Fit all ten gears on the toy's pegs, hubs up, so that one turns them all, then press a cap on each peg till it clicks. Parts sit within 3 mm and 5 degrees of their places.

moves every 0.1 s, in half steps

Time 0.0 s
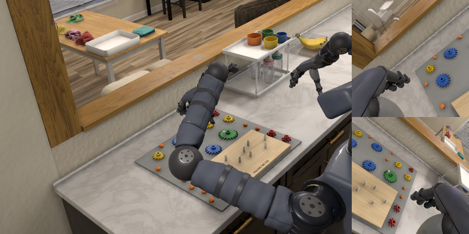C531 R593695600500600500432500573096t515488623i521606624m504606625r487607622l472604602e689666578 L495694569500600500569500427096t515512623i521394624m504394625r487393622l472396602e483678482

hold
B505500504
B518500516
B534501530
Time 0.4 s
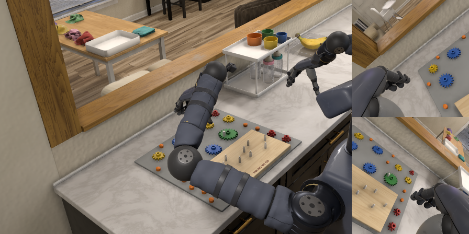C531 R588694602499600500429499571096t515488623i521606624m504606625r487607622l472604602e685666581 L491693568499600500571501429096t515512623i521394624m504394625r487393622l472396602e481678482

R487504508 L487508506 B546502541
R481506509 B550502545
B548502542
B538501533
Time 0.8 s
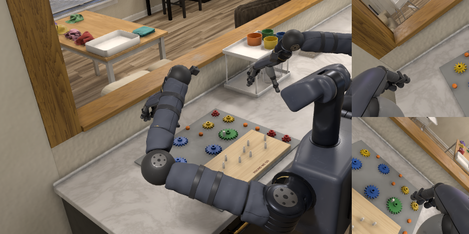C531 R553696614501600499421501561096t515488623i521606624m504606625r487607622l472604602e656666604 L461695567501600499579499439096t515512623i521394624m504394625r487393622l472396602e466678479

B523501520
L515490494
R517496494
hold
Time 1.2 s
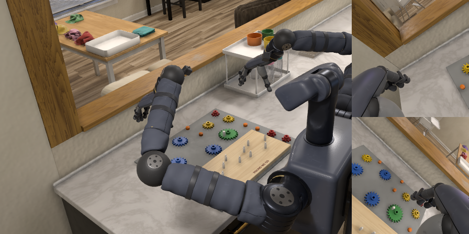C531 R550695614500600500420500560096t515488623i521606624m504606625r487607622l472604602e647666609 L459694566500600500580500441096t515512623i521394624m504394625r487393622l472396602e462678479

hold
R492502503
hold
L500500500
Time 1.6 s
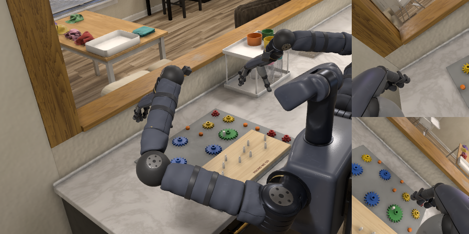C531 R549695615500600500420500560096t515488623i521606624m504606625r487607622l472604602e648666609 L457695566500600500581500441096t515512623i521394624m504394625r487393622l472396602e462678479

hold
hold
hold
hold
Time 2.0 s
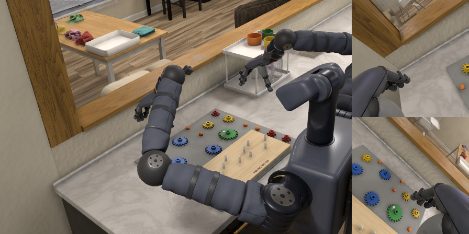C531 R550695615500600500420500560096t515488623i521606624m504606625r487607622l472604602e648666609 L458694566500600500581500441096t515512623i521394624m504394625r487393622l472396602e462678479

R501500504500502500500
R505500509498504502500
R510502517497506504500e510514501
R513506524497508504500e516520500
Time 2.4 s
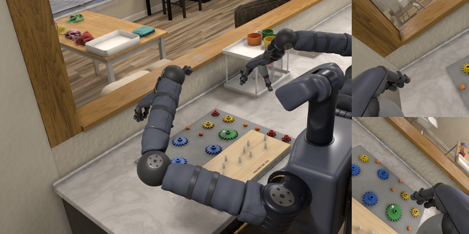C531 R551695617498600498422499562096t515488623i521606624m504606625r487607622l472604602e649668610 L458694566500600500581500441096t515512623i521394624m504394625r487393622l472396602e462678479

R514508532497510506500e518526502
R517512536493512507500e519534504
R517516540491514509500e519540504
R518522542491516509500e517546506
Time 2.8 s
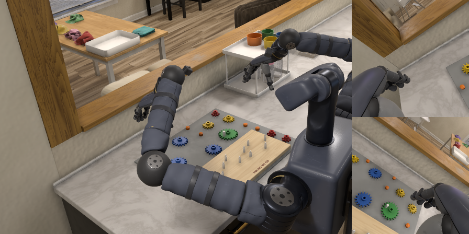C531 R554698625491599493428498569096t515488623i521606624m504606625r487607622l472604602e653675610 L458694566500600500581500441096t515512623i521394624m504394625r487393622l472396602e462678479

R516526542491514509500e513550508
R512532541489512510500e510554511
R505538540489512508500e506558513
R497544535487510508500e494560517
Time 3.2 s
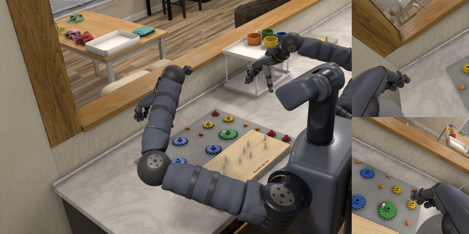C531 R556706634484598486435500576096t515488623i521606624m504606625r487607622l472604602e655687613 L458694566500600500581500441096t515512623i521394624m504394625r487393622l472396602e462678479

R488550530487508506500e489560520
R477552523489506506500e479558525
R466552517490502503500e469560526
R455550508492500503500e459554528 Le500500498
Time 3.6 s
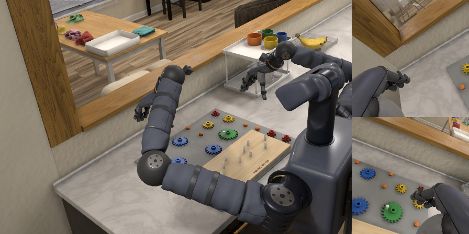C531 R550717638480595478437505578096t515488623i521606624m504606625r487607622l472604602e650700618 L458694566500600500580500441096t515512623i521394624m504394625r487393622l472396602e462678479

R446548501492498501500e451546529
R436542492496494499500e443534530
R434542487499492496500e439524528
R431534483503490496500e435516527
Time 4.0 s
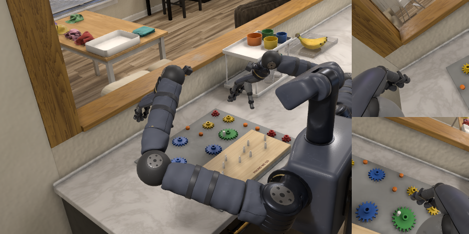C531 R537726636482595475434507574096t515488623i521606624m504606625r487607622l472604602e638707624 L458694566500600500581500441096t515512623i521394624m504394625r487393622l472396602e462677479

R431528479505490493500e431508525
R432520477507490493500e434498523
R436516476511490492500e434488519
R442512477515490492500e442484516
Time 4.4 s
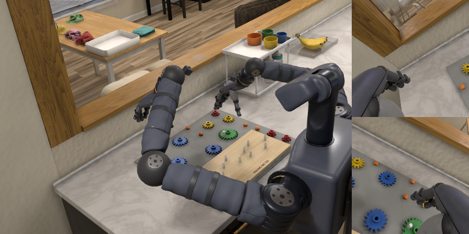C531 R522730632490597480428507569096t515488623i521606624m504606625r487607622l472604602e624708629 L458694566500600500581500441096t515512623i521394624m504394625r487393622l472396602e462678479

R447508479515490492500e441478512
R455504482515492492500e449478509
R460502487515494494500e454474506
R468502490515494494500e462474503 Le500502500
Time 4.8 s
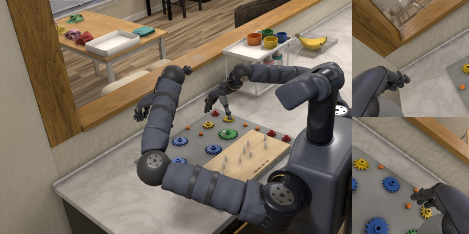C531 R513731629496600491425503566096t515488623i521606624m504606625r487607622l472604602e612703631 L458694566500600500581500441096t515512623i521394624m504394625r487393622l472396602e462677479

R473498492513494494500e470474502
R479496493512496496500e476480501
R485496496510498497500e482486500
R492500497508498497500e488488500
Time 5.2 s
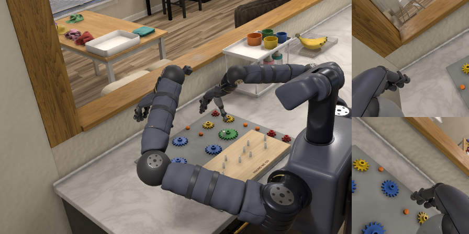C531 R509731628500600499423501564096t515488623i521606624m504606625r487607622l472604602e607698631 L458694566500600500581500441096t515512623i521394624m504394625r487393622l472396602e462677479

R494500499
hold
hold
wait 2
Ri501500500r500489501l500498501
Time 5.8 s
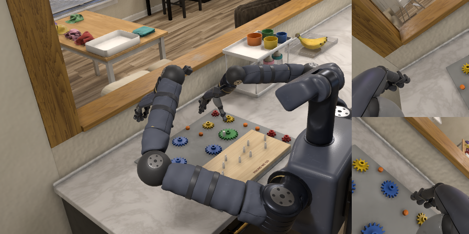C531 R509731628500600500423500564096t515488623i521606624m504606625r487607622l472604602e606697631 L458694566500600500581500441096t515512623i521394624m504394625r487393622l472396602e462678479

Ri502500500m501500500r500458494l502476507
Ri502500500m502500500r502437467l506446496
Rm502500500r503451448l507440468
Rr502479458l505463455
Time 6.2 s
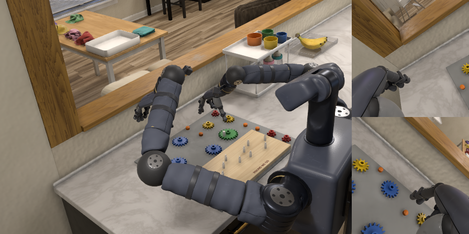C531 R509731628500600500423500564096t515488623i523606624m506606625r489542589l477548596e606697631 L458694566500600500581500441096t515512623i521394624m504394625r487393622l472396602e462678479

Rl501490466
hold
Rt500501500i500498501m500499500r500501495l500501494
R500496500t500509501i500488501m500491500 L499494496
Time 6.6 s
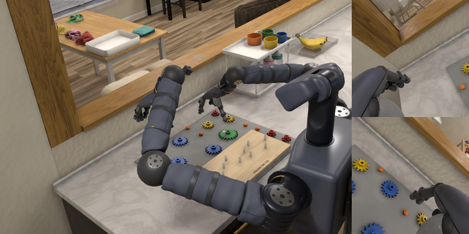C531 R509731628500600500423500564096t515488623i523605624m506606625r490540569l478538562e606697631 L458694566500600500581500441096t515512623i521394624m504394625r487393622l472396602e462678479

R500492498t500512501i500486501m500488500 L499486492
R493490495t500515501i501489500m500488500 L495486474500504500500
R483494490t500513500i501490500m500488500 L491494451500508500500
R472506486t500513500i500489500m500488500 L486508427500512500500
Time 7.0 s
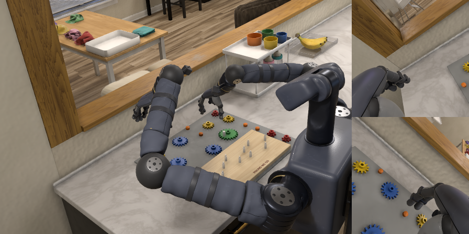C531 R507729628500600500423500564070t515505624i524589626m506591625r490540566l478539560e604697631 L457692561500600500579500438096t515512623i521394624m504394625r487393622l472396602e461678474

R465520482500498500500t500514500i500489500m500488500 L483520416500514500500
R459532479500496500500t500512500i500489500m500488500 L483526420500514500500
R453540478500494500500t500505500i500497500 L489522435500512498500
R451548478500494500500t501508499i499494499m500495499r500500499l501501499 L492516455
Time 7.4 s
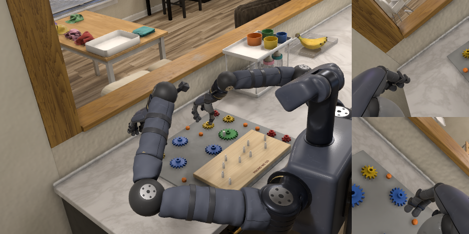C531 R498735623500600500421500561042t515519624i524576626m506576625r490540566l478539560e595699630 L454697545500600500572500431096t515512623i521394624m504394625r487393622l472396602e457685457

R451550478500494500500t500501500i500495500m500497500r500499500l501500500 L494510473500502500500
R450550476500494500500t500502500i500496500m500496500r500499500 L498506486
R448550475500494502500t500512498i500494499m500493499r500500499l500500499 Le501496492
R448550477502494502500t499500500i500499500m501500500r500501500l500501500
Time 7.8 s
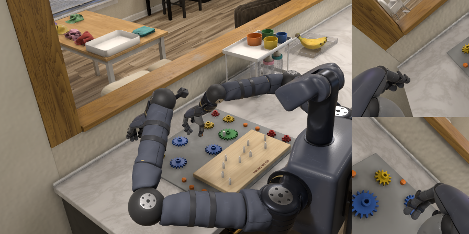C531 R487746618500600500418501558031t515524624i523570625m506571625r490540566l479539559e585703629 L453698541500600500572500430096t515512623i521394624m504394625r487393622l472396602e457686452

R448550477500494500500t500498500i500501500m500501500 L500498500
R450546476500494500500t500495501m500502501r500500501l500500501
R455542478500494502500
R461538481500496502500
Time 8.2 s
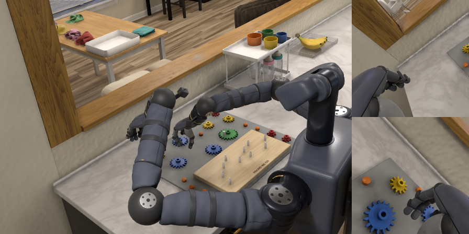C531 R477756613500600500416500554034t515523624i524571625m506572625r490540566l479539560e575707625 L453698541500600500572500430096t515512623i521394624m504394625r487393622l472396602e457686452

R468532484
R474526487500498500500
R478520489
R485514492
